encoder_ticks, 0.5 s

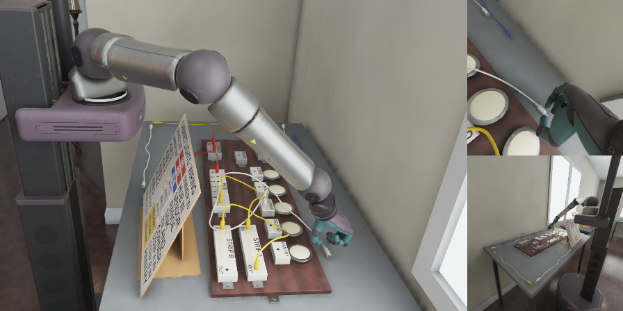R joints 47 86 38 67 -28 19 -40, 625 -187 833, -13 1 -99, 94 32 -12, 8, tips 18 30 106, 18 64 108, 6 43 74, -10 40 66, -22 39 60. Torso joints 853. Base. Camera 265 -984 1510, 12 88 -46, 99 -10 6
2587,3022,2478,2808,1729,2269,1595,8,18,30,106,18,64,108,6,43,74,-10,40,66,-22,39,60,853,0,0,2048

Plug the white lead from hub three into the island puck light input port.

2560,3065,2480,2746,1731,2286,1589,8,18,30,106,18,64,108,6,44,74,-10,40,67,-21,39,60,853,0,0,2048
